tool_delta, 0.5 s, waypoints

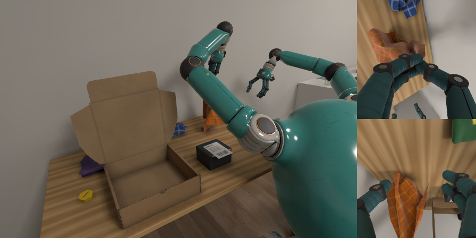R 415 364 1162, -51 85 -13, 38 9 -92, 80, tips 0 -49 146, 12 48 147, -12 48 147. L 153 216 1082, -22 88 41, -13 -44 89, 0, tips 0 7 143, 12 1 144, -12 -1 145. Base. Camera 1362, -3 39 92, 100 9 0

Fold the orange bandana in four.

R497515492496487499500t500500500i500500500m500500500 L501513428483504494500t500479488i500516491m500519489
